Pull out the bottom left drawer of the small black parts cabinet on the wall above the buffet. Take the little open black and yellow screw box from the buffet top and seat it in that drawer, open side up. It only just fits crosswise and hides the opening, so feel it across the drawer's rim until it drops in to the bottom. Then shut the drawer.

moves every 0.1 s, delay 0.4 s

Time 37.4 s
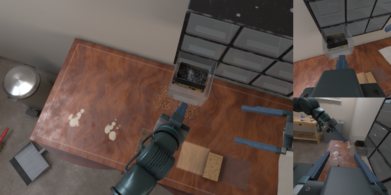C573 R562667287414543527530500595080e600640250 L529681306536565567588500452000e491640245

L506498523
L506498522
L506497523
L506497523
L506497522
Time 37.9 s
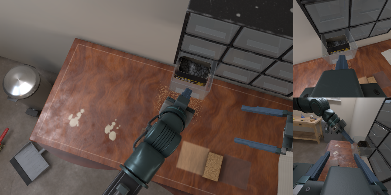C573 R562667287414543527530500595080e600640250 L532681317536566566588500452000e495640256

L505497520
L505497518
L504497516
L503497513
L502497510
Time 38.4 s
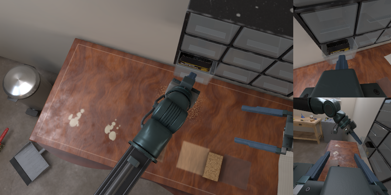C573 R562667287414543527530500595080e600640250 L536681330536565566588500452000e500640268

L501497508
L500497504
hold
L498497494
L495497484
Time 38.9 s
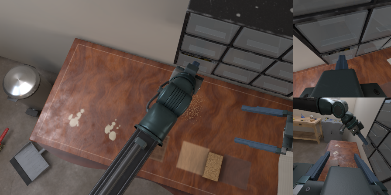C573 R562667287414543527530500595080e600640249 L538681338536565567588500452000e502640276

L491497474
L488497466500500500540
L486498463500500500540
L486498463500500500540
L490498470500500500540
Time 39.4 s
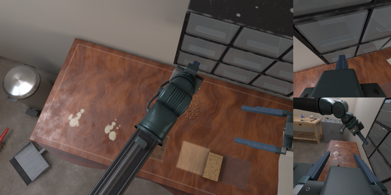C573 R562667287414543527530500595080e600640249 L537681335536565567588500452000e500640270

L494498482500500500540
L497498492500500500540
L498498497500500500540
L498498499500500500538
hold
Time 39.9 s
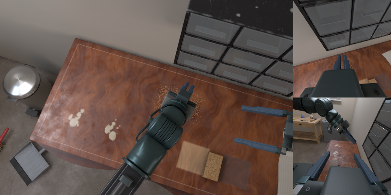C573 R562667287414543527530500595080e600640250 L532681317536565567588500452020e494640254

hold
hold
hold
L497497500
hold
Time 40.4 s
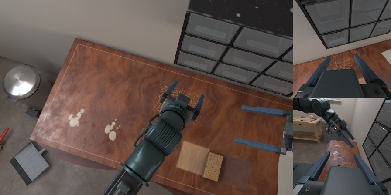C573 R562667287414543527530500595080e600640250 L531681316536565566588500452080e494640253

hold
hold
hold
hold
hold
hold
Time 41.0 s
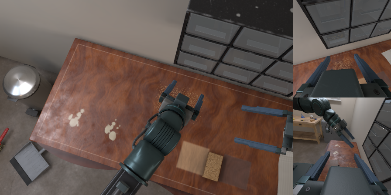C573 R562667287414543527530500595080e600640250 L531681316536565567588500452080e494640253

hold
hold
hold
hold
hold
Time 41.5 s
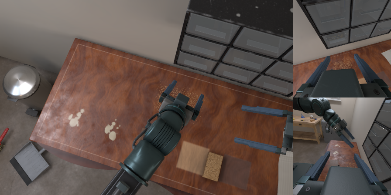C573 R562667287414543527530500595080e600640250 L531681316536565567588500452080e494640253

done
